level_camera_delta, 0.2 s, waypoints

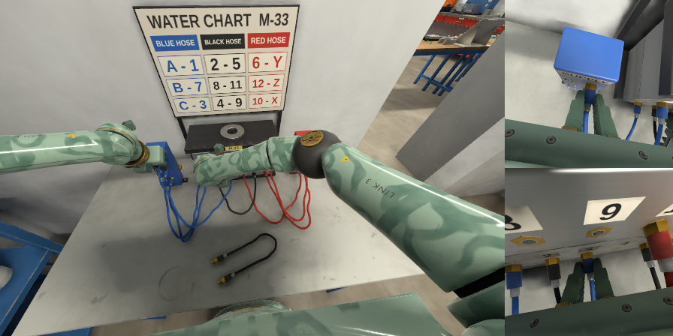R -89 524 426, 16 82 55, 96 -26 12, 14. L -319 419 396, -7 85 52, 99 0 12, 14. Base. Camera 580, 0 74 67, 100 0 0

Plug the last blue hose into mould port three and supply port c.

R500500500500500500515 L500500498500500500517 B500500500
